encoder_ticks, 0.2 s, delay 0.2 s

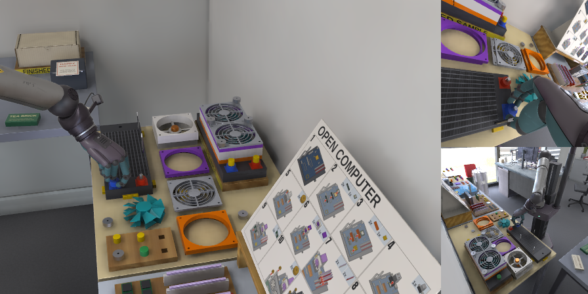R joints -22 10 4 115 -47 53 102, 461 84 50, 0 0 -100, 69 -72 0, 19, tips 14 29 124, 24 62 126, 6 64 126, -10 43 56, -22 41 51. Torso joints 501. Base. Camera 245 -1001 848, 36 76 -54, 91 -41 2
1795,2164,2098,3359,1513,2648,3205,19,14,29,124,24,62,126,6,64,126,-10,43,56,-22,41,51,501,0,0,2048

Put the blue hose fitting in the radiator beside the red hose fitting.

1878,2088,2090,3446,1552,2375,2820,35,14,22,124,24,72,126,6,72,126,-10,41,60,-21,40,55,501,0,0,2048
